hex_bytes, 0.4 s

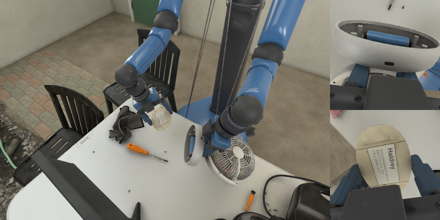R -56 623 522, 43 90 -3, -88 41 -24, 85. L 93 592 358, -39 91 12, 15 -6 99, 43. Camera 754, -4 75 66, 100 6 0

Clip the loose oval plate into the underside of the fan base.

8707D260EA3F9C3C1C2628F38E96D877AAA09B28D9
